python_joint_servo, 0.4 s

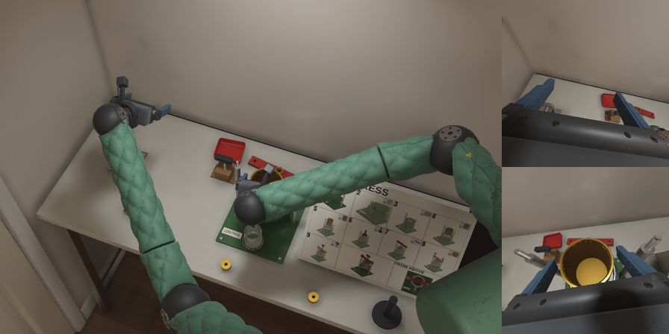R joints 74 5 -106 88 27 -98 -61, 802 149 1003, 71 -36 -60, -45 -89 1, 110. L joints 41 19 4 71 50 -72 138, 1050 429 1136, 69 -46 -57, -55 -83 0, 110. Torso joints 901. Base. Camera -145 404 2482, 56 -12 -82, -23 -97 -1
right.servo_j([1.296, 0.083, -1.849, 1.536, 0.467, -1.714, -1.069])
right.gripper.move(0.110)
left.servo_j([0.720, 0.338, 0.070, 1.247, 0.874, -1.255, 2.403])
left.gripper.move(0.110)
torso.move(0.901)
base.move(0.000, 0.000, 0.000)

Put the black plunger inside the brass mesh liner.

right.servo_j([1.319, 0.092, -1.827, 1.617, 0.483, -1.765, -1.066])
left.servo_j([0.616, 0.327, 0.070, 1.406, 0.904, -1.319, 2.411])
left.gripper.move(0.101)
